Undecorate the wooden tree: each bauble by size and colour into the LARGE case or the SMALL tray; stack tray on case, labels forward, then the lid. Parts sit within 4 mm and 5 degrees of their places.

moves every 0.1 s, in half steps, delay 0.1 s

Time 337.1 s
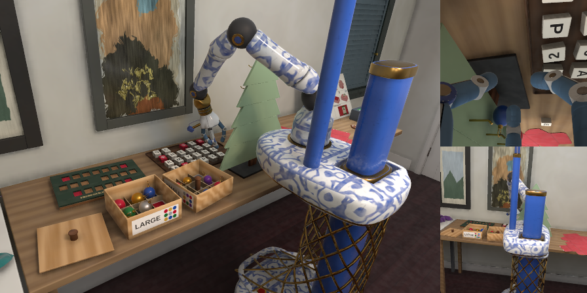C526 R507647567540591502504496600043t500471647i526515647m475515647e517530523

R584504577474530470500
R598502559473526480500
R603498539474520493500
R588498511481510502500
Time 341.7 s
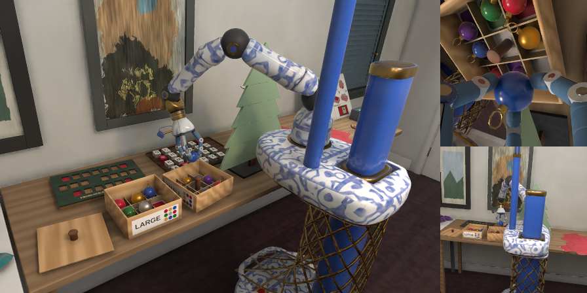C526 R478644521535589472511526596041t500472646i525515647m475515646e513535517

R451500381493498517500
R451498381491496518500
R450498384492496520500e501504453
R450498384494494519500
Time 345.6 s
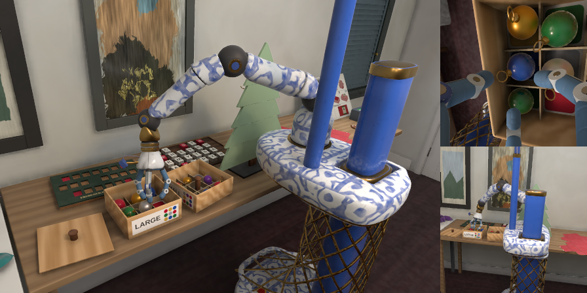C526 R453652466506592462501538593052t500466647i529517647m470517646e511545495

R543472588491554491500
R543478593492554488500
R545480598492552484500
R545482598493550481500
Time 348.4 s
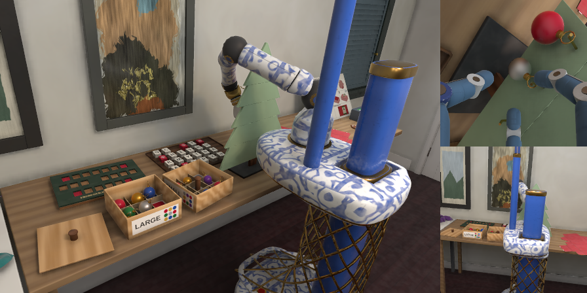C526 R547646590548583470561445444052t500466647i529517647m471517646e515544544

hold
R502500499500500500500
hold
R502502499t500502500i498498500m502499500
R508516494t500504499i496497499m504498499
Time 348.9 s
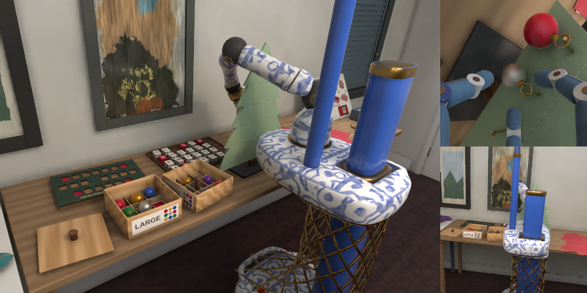C526 R548646590548583471561445443052t500466647i529517647m471517646e515544544

R517530489t500502500i498499500m501499500
R520536486t500503499i497498499m503498499
R518532487t500499500i501500500m500500501
R510518493
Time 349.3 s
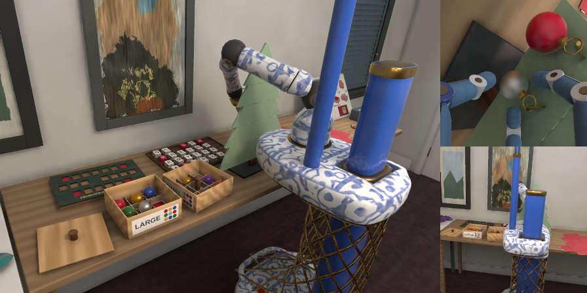C526 R552653588548583471561445443046t500469646i526515646m473516646e514547545

hold
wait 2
R502502499t500504500i496498500m505497499
R504504498
Rt500504500
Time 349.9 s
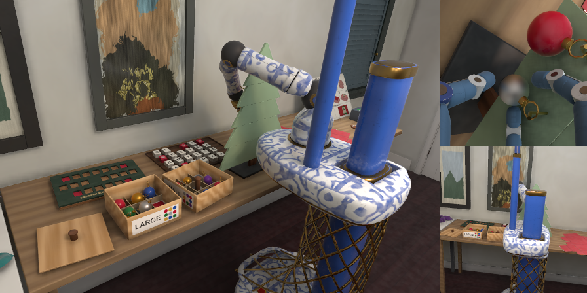C526 R553654587548583471561445443046t500469646i527515646m473515647e514548545

Rt500504500i496498500m504498500
R500500500t500504500m503498500
Rt500504500i497498500m503498500
Rt500499500i500501500m500499500
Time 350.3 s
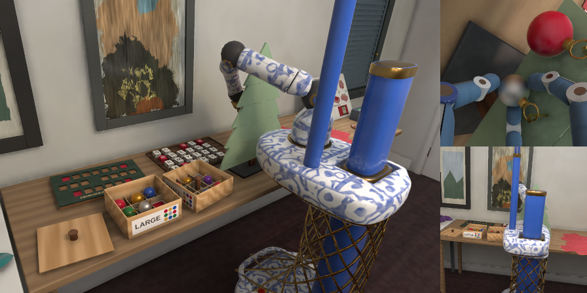C526 R553655587548583471561445443036t500474646i523513646m478513646e514548545

Rt500502499i496498498m504497498
R497496504t500506498i492495497m508495497
R494490505t500509497i489494496m511494495
R486486513
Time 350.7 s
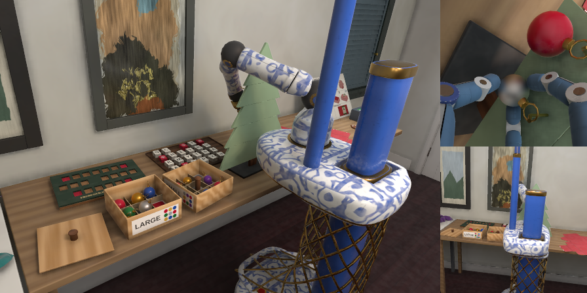C526 R553654587548583471561445443034t500475646i522512646m479512646e514548545

R476482520500498500500
R452482516497490504500
R430482503495478509500
R412484478497466512500
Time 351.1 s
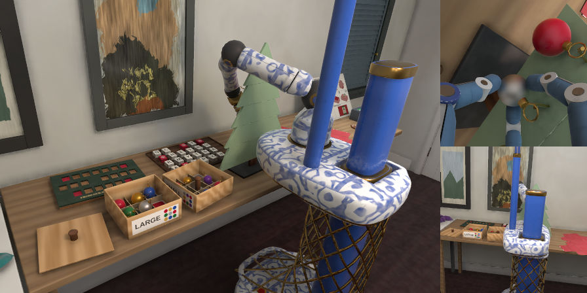C526 R547651591548583472563445445032t500475646i521512646m480511646e514547545

R404482458499460516500
R401480443502456517500
R406478439503456516500
R410478433505456515500
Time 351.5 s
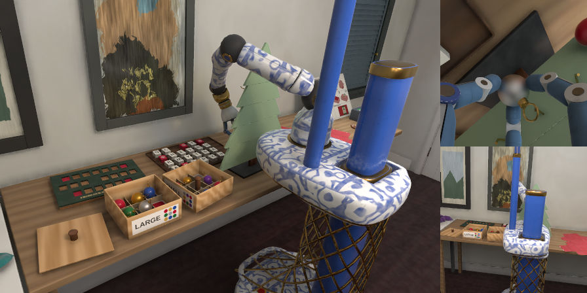C526 R527647584545588484581452466032t500475646i521512646m480511646e513540532

R414478428508458516500
R420478421511458519500
R428482415510460520500
R435486407508458521500
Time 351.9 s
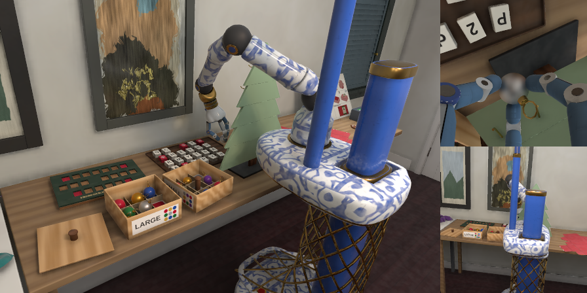C526 R509643569536593503593464492031t500476646i520512646m481511645e516531513

R440492404507458519500
R448500401505456520500
R455506402501456520500
R461512406498456519500
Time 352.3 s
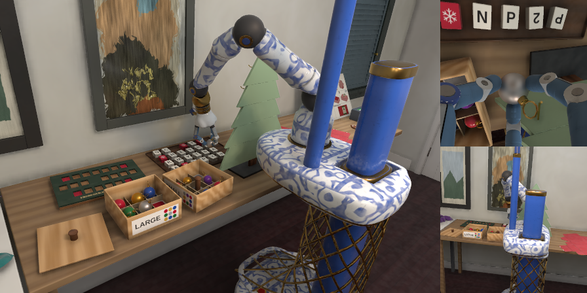C526 R495642549519597517595478520031t500476646i520512646m481511645e523523497

R467514414496460515500
R473514431495466513500
R482512449495474509500i492494496m508495497
R492508475
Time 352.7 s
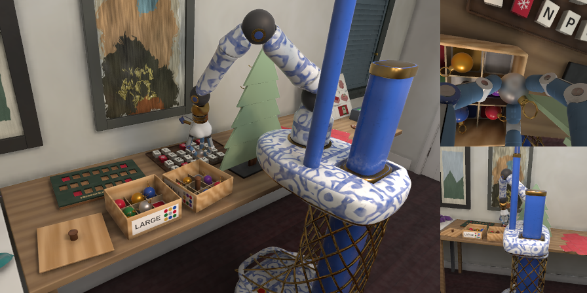C526 R488644531502598518587489548031t500476646i520512646m481511645e528519491

R497502493499496503500
hold
hold
hold
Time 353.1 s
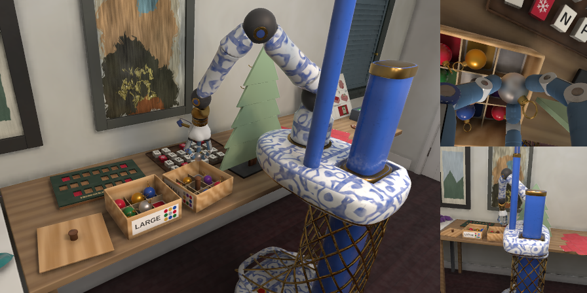C526 R486645528499598517584492553031t500476646i520511646m481511646e529518491

hold
R503532501
R503564501
R502578504
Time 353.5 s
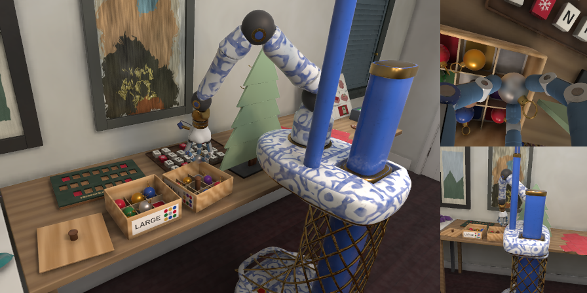C526 R487650528499599517584492553031t500476646i520511646m481511646e527520491

R503572501500500500500
R503556501
R500538500
R500518500
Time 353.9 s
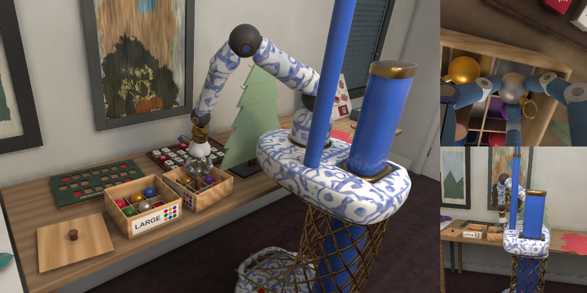C526 R487664528499599517584491553031t500476646i520511646m481511646e519530493

R500504500500500500500
hold
R500500500
Rt500506498i493496498m506496498
R503502501t500502499i498499499m502499499
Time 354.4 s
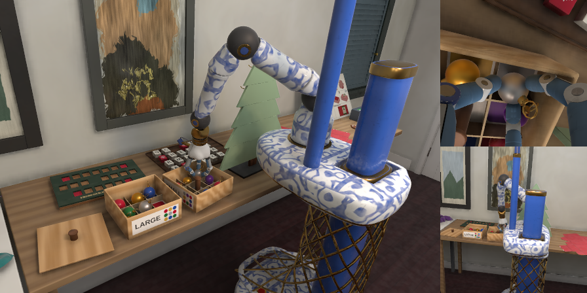C526 R487665528499598517584491553031t500476646i520511646m481511646e518531494

R502504499t500499500i501500500m499500500
R500504500t500498500i501500500m499501500
Rt500498500i502501500m498501500
Rt500498500i502501500m497501500
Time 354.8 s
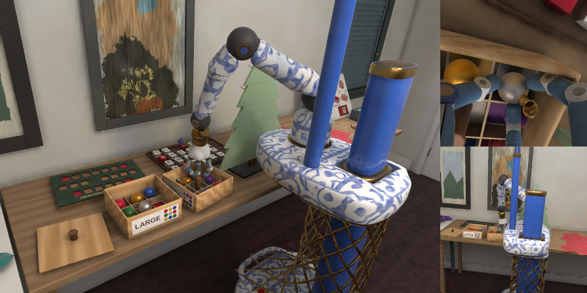C526 R487666528499599517584491553034t500474646i522512646m480512646e518532494

R500498500t500498500
R500488500t500499500
R503474501m497502501
R502450504498498501500t500499500i501501500m497502501
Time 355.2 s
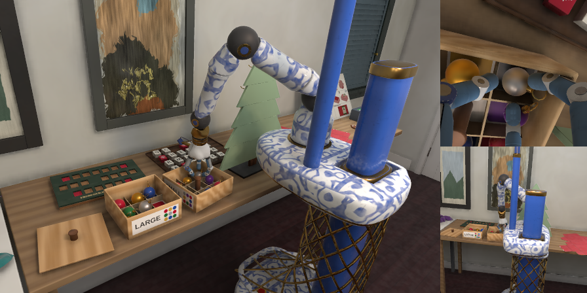C526 R487664528499599517584491553038t500472646i524513646m478512646e518531494

R503430512495496498500
R511426537483486497500i501501500
R520432564473476495500
R525434583465472497500
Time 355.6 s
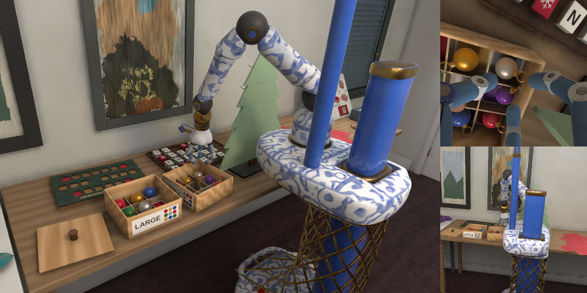C526 R489650532499600509580495560041t500471646i525514646m475514646e524521499

R527432587463474498500
R529430592464478500500
R531428596467482500500
R536428598470486501500
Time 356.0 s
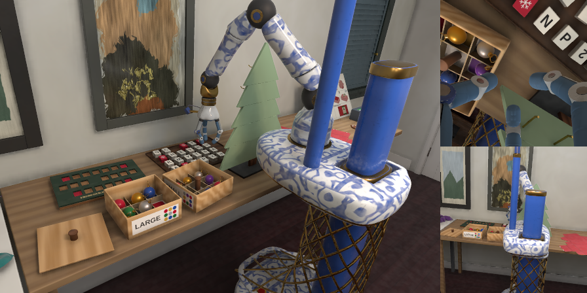C526 R494636550501599484568511572042t500471646i525514646m475514646e533511526

R542428600472490502500
R549430601475494503500
R555436600479498503500
R566446599486502503500
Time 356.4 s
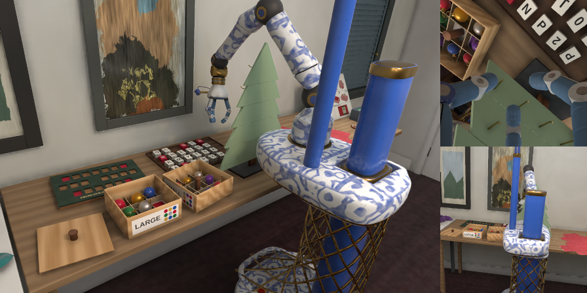C526 R503620571500594466563527573042t500471646i525514646m475514646e541509542

R577458598489502501500
R587478593492500502500e522514549
R596498587495496504500
R599520576499492507500
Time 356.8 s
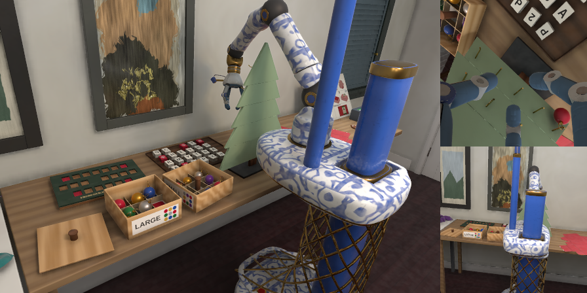C526 R520613591497591459562534570042t500471646i525514646m475514646e548511553

R603536566500486509500
R604552554500482509500
R601564542500478509500
R600574532501476511500
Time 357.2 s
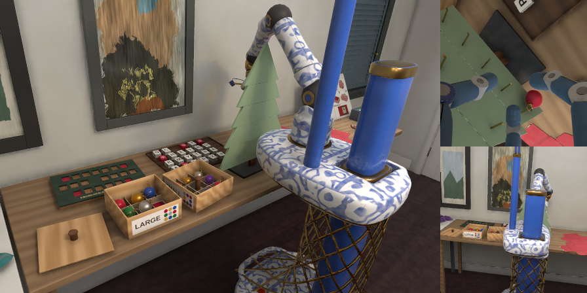C526 R541622604495590457552539576042t500471646i525514646m475514646e554516565

R595578523499474512500
R589580510499474512500
R579578497501474511500
R561564484501482506500
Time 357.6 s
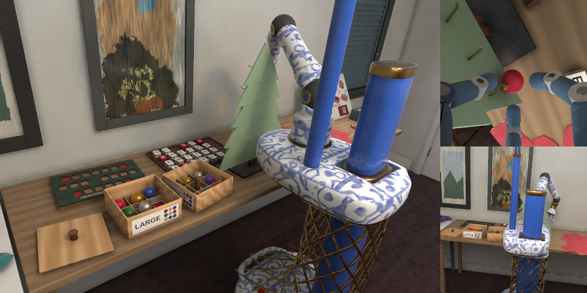C526 R561638608495589455533544584042t500471646i525514646m475514646e562524577

R541546475500490504500
R521524483
R506506495500498500500
hold
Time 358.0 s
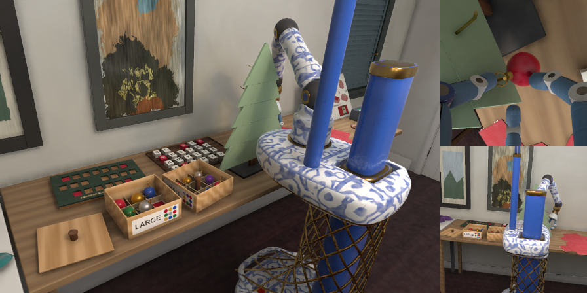C526 R568646604495589455525545586042t500470646i525514646m475514646e566528581

hold
hold
Rt500501500
hold
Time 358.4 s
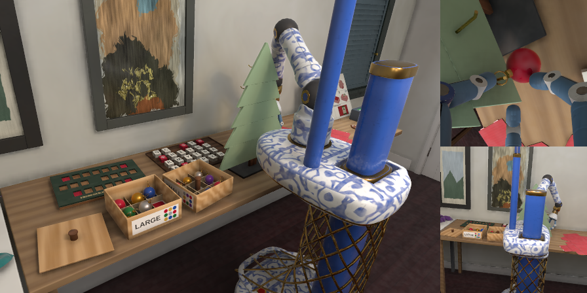C526 R568646604495589454525545586043t500470646i525514646m475514646e566528581

Rt500502500
hold
hold
Rt500503500
